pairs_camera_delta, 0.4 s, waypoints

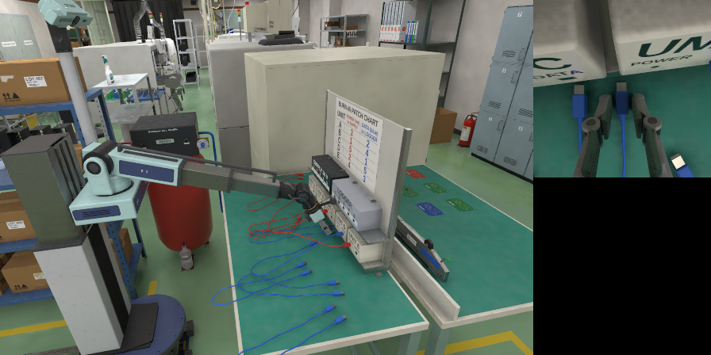R 273 235 1407, 53 74 41, 9 43 -90, 24. Base. Camera 861, -4 -90 -44

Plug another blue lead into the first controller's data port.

position x=+1 y=+1 z=+1 grip=-24 | base forward=-1 left=+0 turn_left=+0.0
